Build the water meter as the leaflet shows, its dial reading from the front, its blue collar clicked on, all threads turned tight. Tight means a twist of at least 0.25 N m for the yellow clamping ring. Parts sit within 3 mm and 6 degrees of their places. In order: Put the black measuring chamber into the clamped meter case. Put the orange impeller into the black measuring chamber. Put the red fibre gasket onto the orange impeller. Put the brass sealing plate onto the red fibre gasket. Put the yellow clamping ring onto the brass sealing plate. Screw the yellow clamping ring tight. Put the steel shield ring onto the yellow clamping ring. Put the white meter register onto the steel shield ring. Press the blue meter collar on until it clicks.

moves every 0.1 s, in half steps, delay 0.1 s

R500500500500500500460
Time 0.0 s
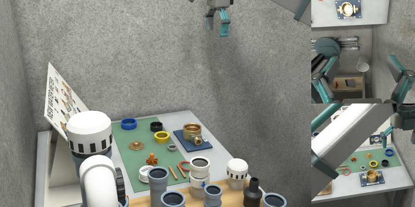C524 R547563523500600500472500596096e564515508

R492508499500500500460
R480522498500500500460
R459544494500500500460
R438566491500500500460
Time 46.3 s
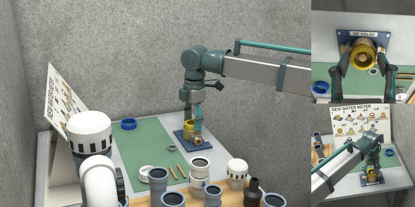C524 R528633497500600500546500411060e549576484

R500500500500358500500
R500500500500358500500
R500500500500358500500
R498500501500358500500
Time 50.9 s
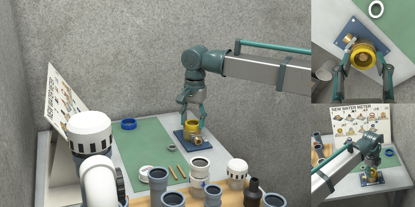C524 R527633497499600500424500565051e549576484

R500502500499642498500
R500502500499642498500
R500502500499642498500
R500502500500644500500
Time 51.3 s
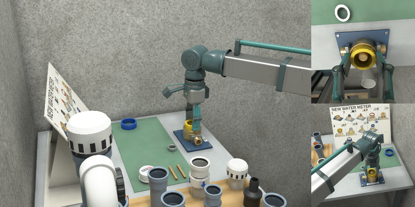C524 R527633497499600500493500600051e549576484

R500502500500644500500
R500502500500642500500
R500502500500642500500
R500502500498642501500
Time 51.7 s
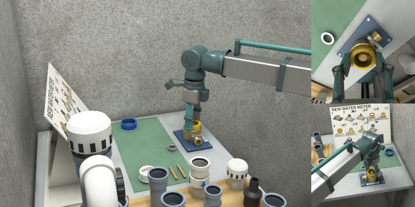C524 R527633497500600501565500576051e549576483

R500502500498642501500
R500502500498642501500
R500502500500642500500
R500502500500644500500
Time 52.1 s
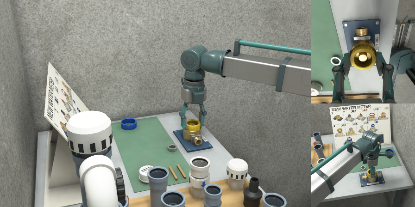C524 R527633497500600501598500517051e548576484

R500502500500644500500
R500502500500642500500
R500502500500642500500
R500502500500642500500
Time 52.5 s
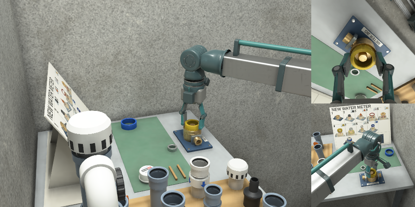C524 R527633497501600500576500435051e548576484

R500502500500642500500
R500502500500642500500
R500502500500642500500
R500502500500636500500
